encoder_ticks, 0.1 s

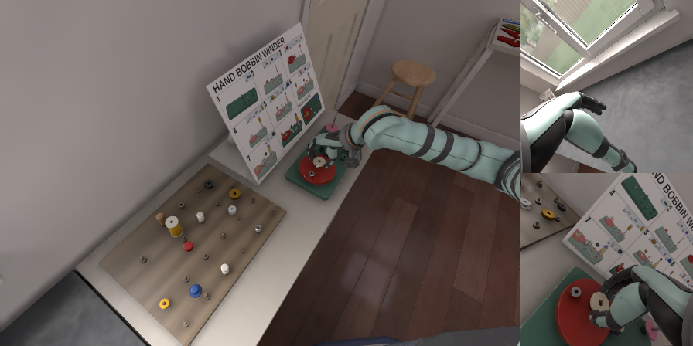R joints -39 34 42 126 59 -81 56, 187 -580 71, 0 0 -100, 66 -75 0, 29, tips 13 18 104, 20 59 105, 5 59 105. L joints 68 -15 26 106 42 -162 56, 538 159 318, 0 0 -100, -100 0 0, 81, tips 13 10 103, 18 -89 104, 3 -90 105. Torso joints 266. Base. Camera 402 -136 612, -7 -60 -79, -100 8 3
1600,2433,2531,3477,2719,1127,2690,29,13,18,104,20,59,105,5,59,105,2823,1873,2343,3256,2531,206,2689,81,13,10,103,18,-89,104,3,-90,105,266,0,0,2048

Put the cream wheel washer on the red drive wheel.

1601,2432,2530,3472,2718,1133,2685,14,13,24,103,20,58,105,5,56,104,2823,1873,2343,3257,2531,206,2689,81,13,10,103,18,-89,104,3,-90,105,266,0,0,2048
